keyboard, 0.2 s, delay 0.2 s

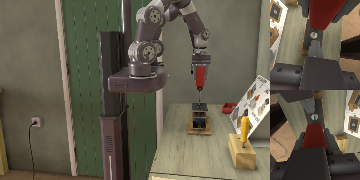R 342 224 1280, 0 100 -1, 97 0 -23, 46. L 355 270 1344, -15 75 -64, -97 0 23, 0. Base. Camera 518, -1 22 98, 100 3 0

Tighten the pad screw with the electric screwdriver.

R> a1 f2 w1 x10
